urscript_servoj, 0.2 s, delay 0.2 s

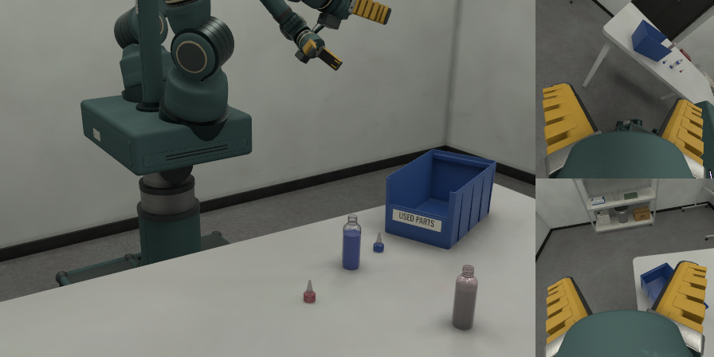R joints 51 -27 -8 144 82 43 51, 324 -415 434, 92 -2 -40, -2 -100 1, 87. L joints 7 46 -1 95 55 62 72, 583 62 245, -1 -92 -40, -89 -17 42, 87. Torso joints 116. Camera -581 -1469 584, 50 80 -35, 85 -53 -1
servoj([0.8917, -0.4723, -0.1429, 2.5122, 1.4377, 0.7452, 0.8835]) # right
rq_move(1) # right
servoj([0.1206, 0.8107, -0.0166, 1.6513, 0.9534, 1.0884, 1.2620]) # left
rq_move(1) # left
set_torso([0.116])

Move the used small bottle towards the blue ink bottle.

servoj([0.8921, -0.4766, -0.1394, 2.5087, 1.4317, 0.7436, 0.8952]) # right
servoj([0.1189, 0.8073, -0.0172, 1.6506, 0.9524, 1.0907, 1.2662]) # left
set_torso([0.105])
